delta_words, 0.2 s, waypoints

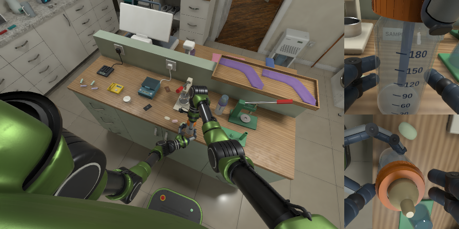R 121 816 457, 3 99 15, 23 -16 96, 59, tips 0 -38 145, 12 38 147, -12 38 147. L 118 901 454, 51 19 84, 86 0 -51, 50, tips 0 35 145, 12 -32 146, -12 -33 146. Base. Camera 948, 0 85 53, 100 0 0

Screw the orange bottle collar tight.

R right 0 cw 2 close 10t500508499i500494499m500494499 L right 0 close 15t500466489i500528491m500530491 B500500500
